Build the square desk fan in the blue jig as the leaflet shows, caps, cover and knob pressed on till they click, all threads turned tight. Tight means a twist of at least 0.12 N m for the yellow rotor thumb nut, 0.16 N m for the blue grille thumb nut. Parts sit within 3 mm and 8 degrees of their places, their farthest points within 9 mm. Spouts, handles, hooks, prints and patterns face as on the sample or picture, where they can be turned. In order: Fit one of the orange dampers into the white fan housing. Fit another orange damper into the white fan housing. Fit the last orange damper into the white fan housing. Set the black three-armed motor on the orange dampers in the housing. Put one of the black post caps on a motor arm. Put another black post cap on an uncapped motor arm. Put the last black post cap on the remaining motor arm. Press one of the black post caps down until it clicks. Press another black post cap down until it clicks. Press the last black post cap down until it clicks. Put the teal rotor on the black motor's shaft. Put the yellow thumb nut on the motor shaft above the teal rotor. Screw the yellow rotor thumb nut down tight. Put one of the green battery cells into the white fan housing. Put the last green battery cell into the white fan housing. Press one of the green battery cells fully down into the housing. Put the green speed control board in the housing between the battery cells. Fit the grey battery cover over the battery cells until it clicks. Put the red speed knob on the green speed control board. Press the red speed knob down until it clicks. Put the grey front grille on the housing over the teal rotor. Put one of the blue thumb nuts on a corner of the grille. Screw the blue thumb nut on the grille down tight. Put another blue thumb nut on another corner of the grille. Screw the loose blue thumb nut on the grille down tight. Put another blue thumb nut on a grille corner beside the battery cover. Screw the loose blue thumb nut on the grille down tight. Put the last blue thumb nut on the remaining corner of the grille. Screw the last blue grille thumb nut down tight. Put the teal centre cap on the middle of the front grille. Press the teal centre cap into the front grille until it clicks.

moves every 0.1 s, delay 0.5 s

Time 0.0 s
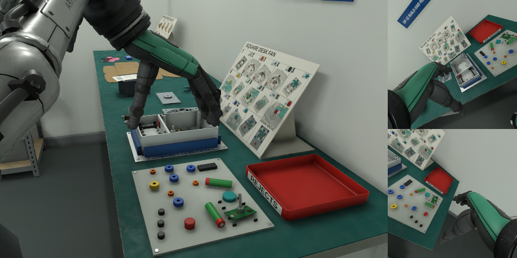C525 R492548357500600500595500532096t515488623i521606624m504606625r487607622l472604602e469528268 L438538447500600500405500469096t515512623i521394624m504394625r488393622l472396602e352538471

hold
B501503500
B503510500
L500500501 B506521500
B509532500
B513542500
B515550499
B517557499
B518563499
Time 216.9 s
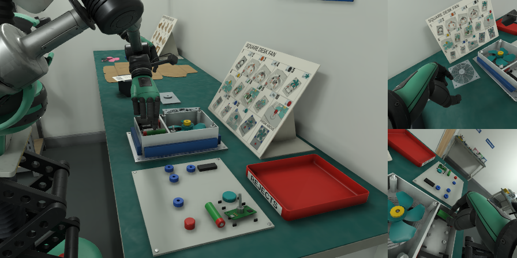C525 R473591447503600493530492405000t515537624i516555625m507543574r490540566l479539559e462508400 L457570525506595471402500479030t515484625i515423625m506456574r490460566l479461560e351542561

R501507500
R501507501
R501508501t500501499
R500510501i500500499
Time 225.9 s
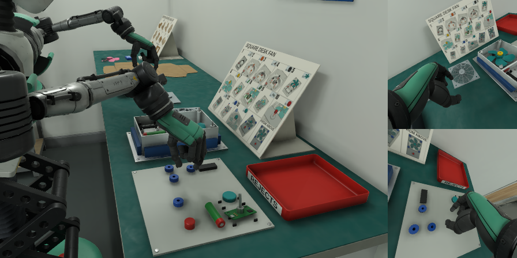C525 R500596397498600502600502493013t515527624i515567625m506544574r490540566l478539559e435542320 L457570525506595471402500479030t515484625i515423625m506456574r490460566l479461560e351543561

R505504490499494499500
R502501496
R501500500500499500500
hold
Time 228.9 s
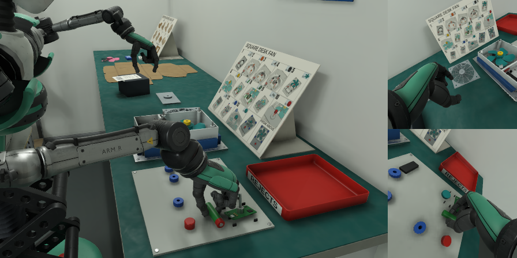C525 R512607378499600501593500538006t515531624i516559625m506544574r490540565l479539559e424549315 L457570525506595471402500479030t515484625i515423625m506456574r490460566l479461560e351543561

R497489505500498499500
R493485512500494498500t502513496m500500497r500501497l500501498
R487482522501489497500
R481481534502483496500m500500497l500501498
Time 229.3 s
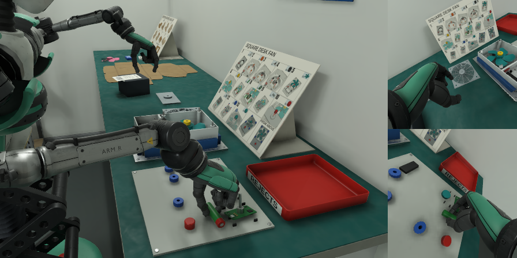C525 R512607378499600501593500538004t515532624i516559625m506544569r490540561l479539555e424549315 L457570525506595471402500479030t515484625i515423625m506456574r490460566l479461560e351543561

R475482545502478494500
R470484552503474493500m500501498r500501499l500501499
R468485555504472493500
R468485556504472493500
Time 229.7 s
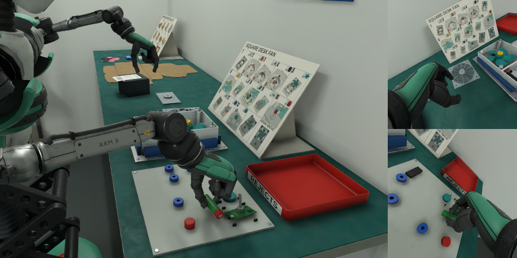C525 R509602383501600502589498545005t515532624i516559625m506544566r490540558l479540553e423549315 L457570525506595471402500479030t515484625i515423625m506456574r490460566l479461560e351543561

R469485557505471493500m500500499r499501499
R469485557506471494500
R469485557507472495500
R469486557507472496500
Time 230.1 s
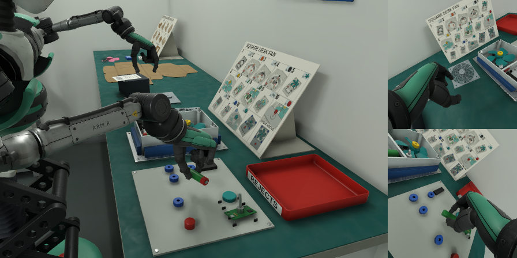C525 R498595403509599507568489572005t515532624i516559625m506545564r490541557l478541551e425548315 L457570525506595471402500479030t515484625i515423625m506456574r490460566l479461560e351543561

R469488557507471496500e537481523
R470491557508471497500e539482530
R471495557509472497500e540489535
R472501554509474498500e539500539
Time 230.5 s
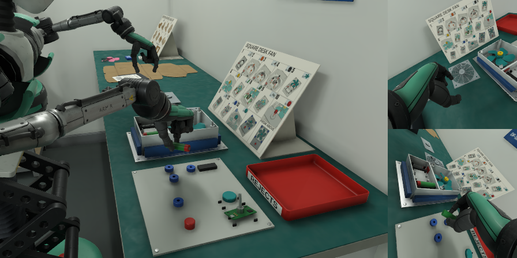C525 R485589426513597518534478592005t515532624i516559625m506545563r490542556l478541551e434543319 L457570525506595471402500479030t515484625i515423625m506456574r490460566l479461560e351543561

R475508549508476499500e536508540
R480511539506481500500
R486514528505486500500
R492512516503492500500
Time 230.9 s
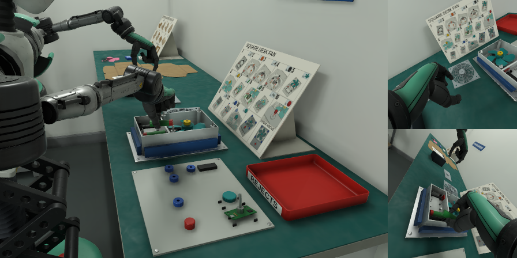C525 R474585446509595530499470595005t515532624i516559625m506545563r490542556l478541551e446538327 L457570525506595471402500479030t515484625i515423625m506456574r490460566l479461560e351543561

R497510507
R499506502
hold
hold
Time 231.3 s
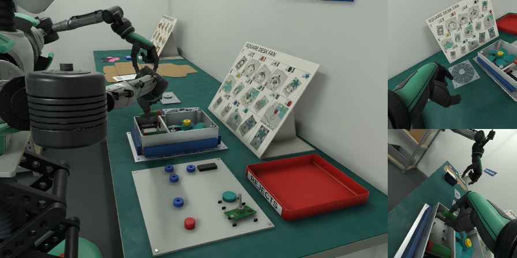C525 R464589466499591540469461587005t515532624i516559625m506545563r490542556l478541551e462541344 L457571525506595471402500479030t515484625i515423625m506456574r490460566l479461560e351543561

hold
hold
hold
R500500500501501499500
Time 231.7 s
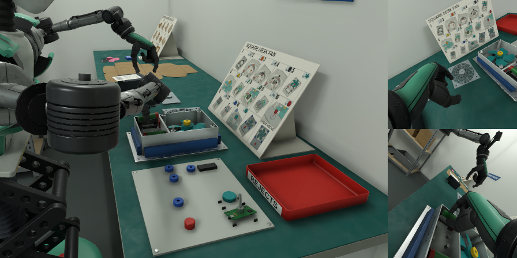C525 R463592468498591541466460585005t515532624i516559625m506545563r490542556l478541551e463543346 L457570525506595471402500479030t515484625i515423625m506456574r490460566l479461560e351543561

R499501500502502498500
R499503500t503514496r500501500
R498504500501502499500
R498504500500502501500
R498503499499501503500
R499503500498500506500
R500503500497500508500
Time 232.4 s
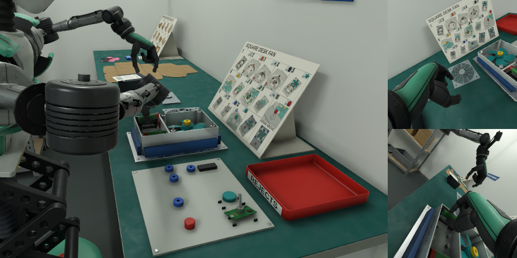C525 R463593468500590543467460585005t515532624i516559625m506545563r490542556l478541551e463543346 L457570525506595471402500479030t515484625i515423625m506456574r490460566l479461560e351543561

R501503501497500508500
R501502500497500506500
R500502500
hold
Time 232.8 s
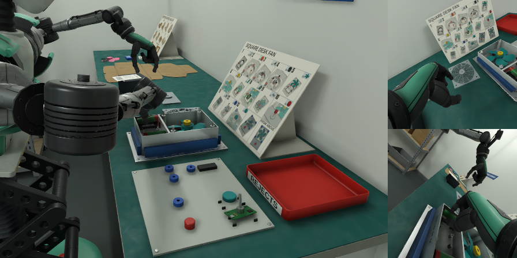C525 R463594468499590543469459586005t517532624i516559625m506545563r490543556l478541551e463543346 L457570525506595471402500479030t515484625i515423625m506456574r490460566l479461560e351543561

R500502500500500501500
hold
hold
Rt501509497i501490497
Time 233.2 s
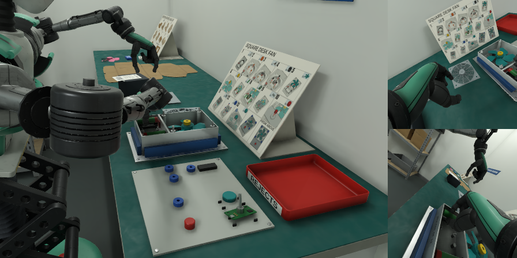C525 R463595468490592539474460588005t516533624i516560626m506545563r490543556l478541551e464545347 L457570525506595471402500479030t515484625i515423625m506456574r490460566l479461560e351543561

Rt500503499i500497499
Rt500499500i500501500
Rt500499500i500501500
Rt500498500i500501500
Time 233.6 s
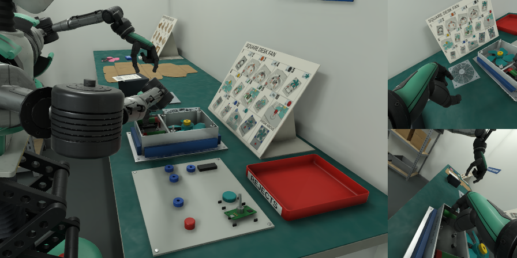C525 R463595468489591539474459588005t516533624i516560626m506545563r490543556l478541551e464545347 L457570525506595471402500479030t515484625i515423625m506456574r490460566l479461560e351543561

Rt500498500i500502500
Rt501497500i500503499
hold
Rt500499500i500503500m500499503r500499502l500499501
Rt499500500i499501500m500499506r500497504l500499503
Rm500500507r500498506l501497504
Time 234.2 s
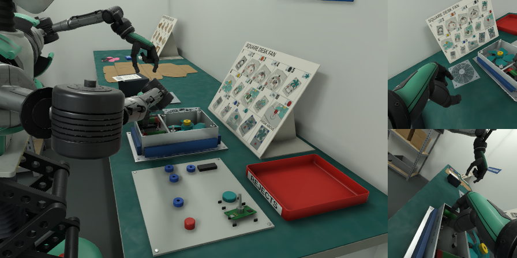C525 R463596468489591539474460588008t516530624i516563626m506545563r490543556l478541551e464546348 L457571525506595471402500479030t515484625i515423625m506456574r490460566l479461560e351543561

R500497499t499500500m500498505r500499504l501499505
R500494498m500498504
R500490497m500499503r500500502l500501503
R500488497r500500502l500500502
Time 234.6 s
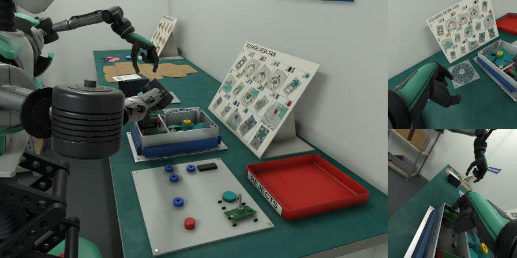C525 R463596468489591539474460588012t516528624i516566625m506544564r490542557l478541552e464546348 L457570525506595471402500479030t515484625i515423625m506456574r490460566l479461560e351543561

R500488498r500500502e499492499
R500491499m500501502r500500502l501500501
R500495499r500500502
hold
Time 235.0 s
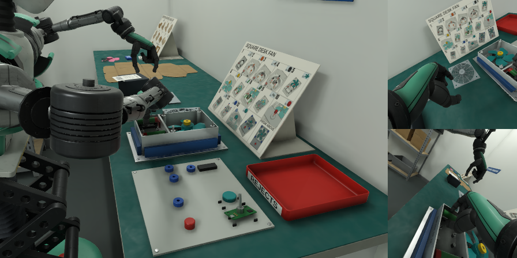C525 R463594467489591539474459588011t515528624i515566625m507542571r490540562l479539557e464545347 L457570525506595471402500479030t515484625i515423625m506456574r490460566l479461560e351543561

hold
hold
R501500503494499498500t499504500i500496500
R501499505488498496500
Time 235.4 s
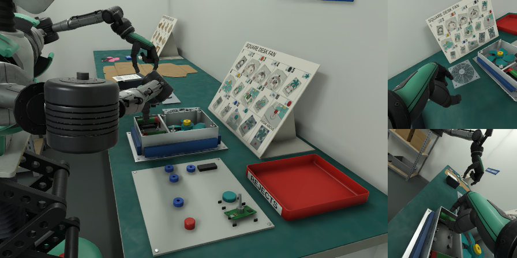C525 R463590467489591539474460588011t515528624i515566625m507543573r490540565l479539559e463543346 L457571525506595471402500479030t515484625i515423625m506456574r490460566l479461560e351543561

R502498508480498494500t500504500i501496500
R503499509475499493500t500503500i500495500e511455543
R504499508477499493500t500503500i500496500
R503499505483499494500t500503500i500496500
R501500502491499497500t500499500i500499500
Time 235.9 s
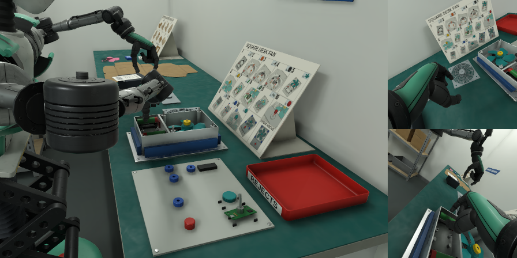C525 R463590467489592537473462589010t515529624i515565625m507543574r490540566l479539559e463541347 L457570525506595471402500479030t515484625i515423625m506456574r490460566l479461560e351543561

R500501500t501512496i502487495m500500499r500500499l500500499
R500504500t500501500i500499500m499500500r500500501l500500501
R499507500t501508497i501492497r500500499l500499500
R499508500t501512496i502489495m500500497r500500497l500500497
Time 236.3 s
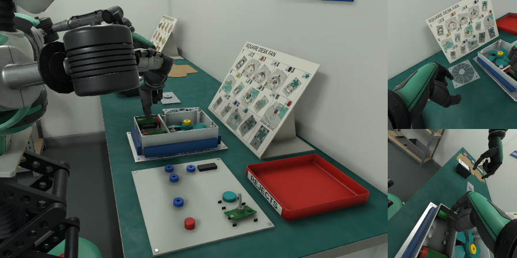C525 R465590469497600507469492595003t515534624i516559625m507543574r490540566l479539559e468526362 L457570525506595471402500479030t515484625i515423625m506456574r490460566l479461560e351543561

R499507499t503525489i505476487r500500497l501500497
R499508498t503519492i504481491m500500497r500500497l501501497
R499509498t502512495i503487494m500500497r500500497l501501498
R499511498t500497501i499503501m500500503r500500503l500500503
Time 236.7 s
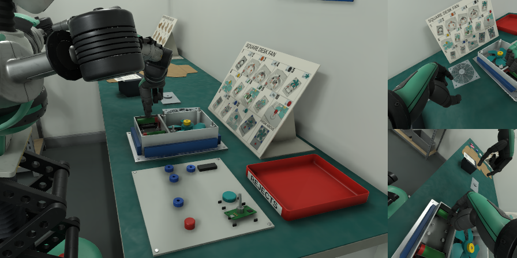C525 R465591469500600499468501595000t515539623i517552624m506543574r490540566l479539559e468524366 L457570525506595471402500479030t515484625i515423625m506456574r490460566l479461560e351543561

R499513498t501501500i499499499m500500503r500500503l500499503
R499516497m500500501r500501501l500500501
R500515498
Ri501496499m500500498
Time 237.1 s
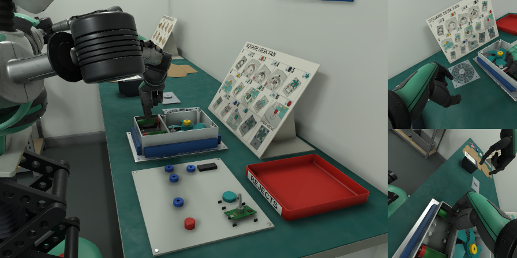C525 R465593469500600500468500595000t515542622i517551623m506543570r490540562l479540556e469525366 L457570525506595471402500479030t515484625i515423625m506456574r490460566l479461560e351543561

R500510498r500500499l500500499
hold
R500507498
Ri500496499
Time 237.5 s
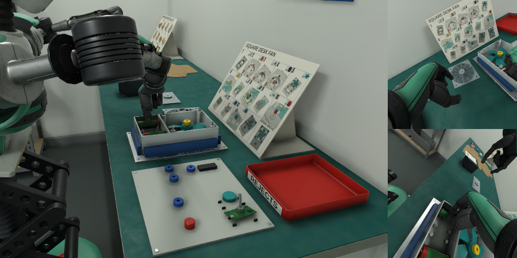C525 R464596469500600500468500595000t514541622i516555624m506543572r490540564l479539558e469526366 L457570525506595471402500479030t515484625i515423625m506456574r490460566l479461560e351543561

hold
hold
R500504499t501498501i500500499m500500501r500500501l500500501
R500502499t501492501i499506500m500500502r500500502l500500502e500498503
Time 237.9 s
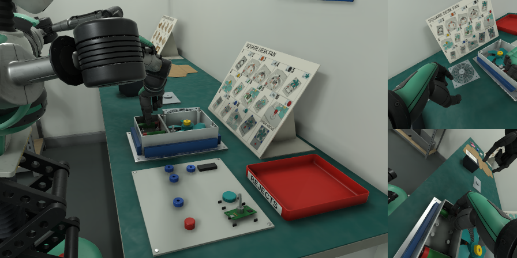C525 R464597469500600500468500595000t514541622i516555624m506543571r490541563l479540557e469527366 L457570525506595471402500479030t515484625i515423625m506456574r490460566l479461560e351543561

R500501500t501488502i499510501m500500502l500499502e500498503
R500500500t501488502i499511502m500500502r500500502l500500502e500499502
R500499501i498512502m500500502r500500502e500499501
R500498501t500497500i498512502
R499494502i498513502
R499489502i498513502
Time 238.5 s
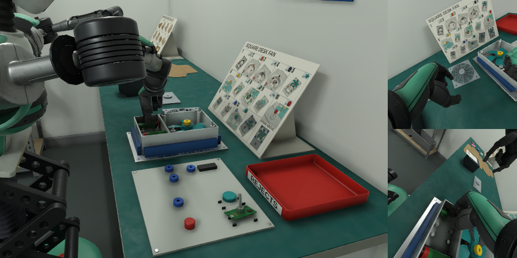C525 R465597469500600499468501595000t515537623i516556624m506543572r490540564l478540558e469526367 L457571525506595471402500479030t515484625i515423625m506456574r490460566l479461560e351543561

R500484502i498512502
R500481501i499509501
R500482501
R500487500i500499499
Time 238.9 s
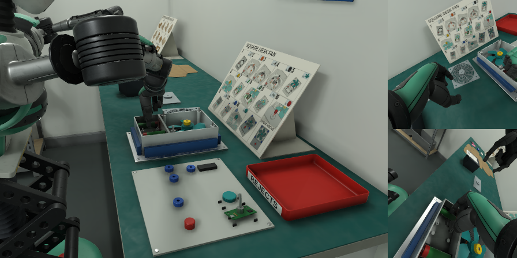C525 R465597468500600499468501595009t515528625i516561624m506543574r490540566l478539559e469526366 L457570525506595471402500479030t515484625i515423625m506456574r490460566l479461560e351543561

R501494500i501494499
Ri501493499
R500500500
Ri500497500
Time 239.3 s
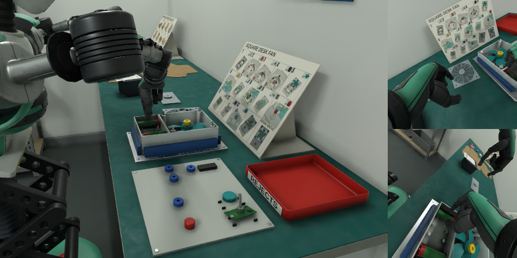C525 R465590469500600499468501595016t515528624i514573626m506543574r490540566l478540559e468524366 L457570525506595471402500479030t515484625i515423625m506456574r490460566l479461560e351543561

hold
hold
Ri499500500
Rt515506500i499511501m500500502r500499501
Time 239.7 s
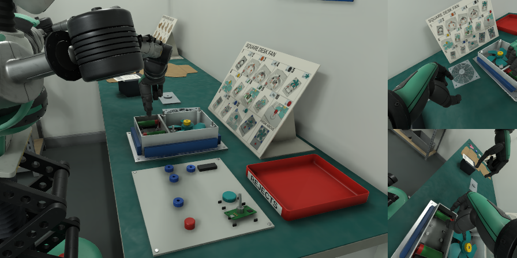C525 R465588469500600499468501595013t515527624i515567625m506543574r490540566l478540559e468523365 L457570525506595471402500479030t515484625i515423625m506456574r490460566l479461560e351543561

Rt538523492i501538497m498512532r500498514l501499506
Rt549542477i506560485m496555551r496523546l497508530
Rt535555462i508558475m495599528r493575548l486545544
Rt503557456i509539475m500596493r492604512l480574525
Rt489537470i507518484r496580484l482569497
Rt491514489i504504497m503512491r500526487l493533488
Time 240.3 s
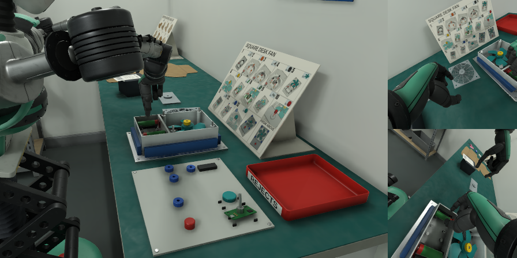C525 R465588469500600499468501595013t524530625i515573626m506543577r490540567l478539560e468523365 L457570525506595471402500479030t515484625i515423625m506456574r490460566l479461560e351543561

Rt498499502i498489511m501492506r501502498l498509493
Rt498485510i491459527m499452521r501479513l500496502
Rt488472513i491430526m500411501r504430510l507462511
Rt476460508i495424513m502412467r506407476l517430492
